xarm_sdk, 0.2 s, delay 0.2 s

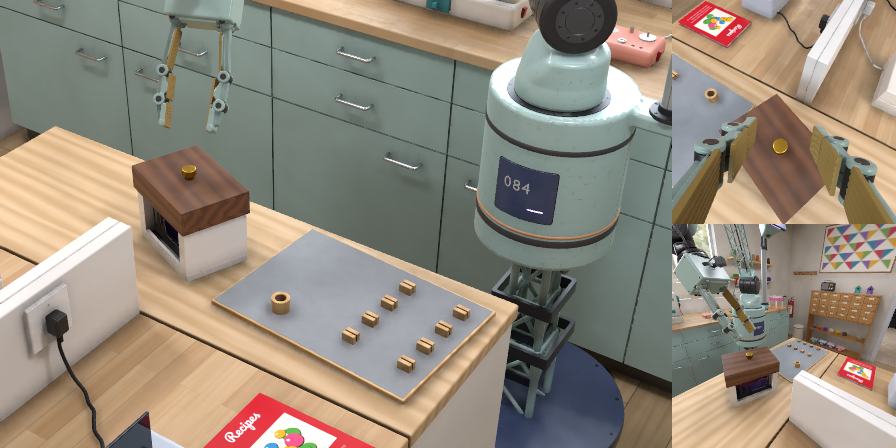R 580 -456 265, 56 22 -80, 37 -93 0, 70. Base. Camera 1880 652 1210, -70 -43 -57, -54 84 2
arm.set_servo_cartesian([580.0, -456.0, 264.6, 179.8, -37.2, 21.9])
arm.set_gripper_position(337)
base.move(0.0, 0.0, 0.0)

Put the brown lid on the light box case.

arm.set_servo_cartesian([558.6, -464.6, 322.3, 180.3, -37.3, 21.9])
base.move(0.0, -0.1, 0.0)
